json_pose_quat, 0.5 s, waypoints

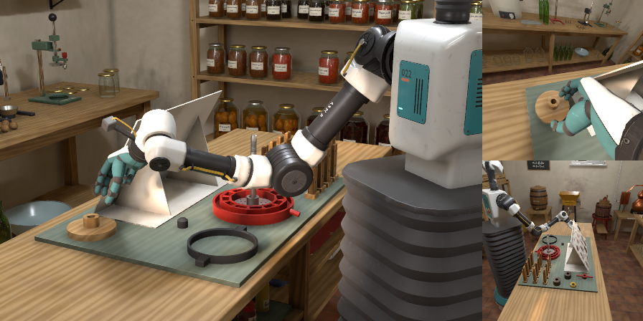R 562 -463 117, 43 -1 -90, 1 -100 1, 54, tips 15 13 124, 24 81 126, 6 82 126, -10 40 66, -21 39 60. Base. Camera 867 989 639, -39 -87 -29, -91 41 0
{"arm": {"position": [0.562, -0.463, 0.117], "rotation": [0.005, 0.975, 0.009, 0.223], "gripper": 0.054, "thumb": [0.015, 0.013, 0.124], "index": [0.024, 0.081, 0.126], "middle": [0.006, 0.082, 0.126], "ring": [-0.010, 0.040, 0.066], "little": [-0.021, 0.039, 0.060]}, "base": [0.000, 0.000, 0.000]}

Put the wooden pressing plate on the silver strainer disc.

{"arm": {"position": [0.590, -0.501, 0.098], "rotation": [0.042, 0.960, -0.167, 0.221], "thumb": [0.014, 0.013, 0.124]}}
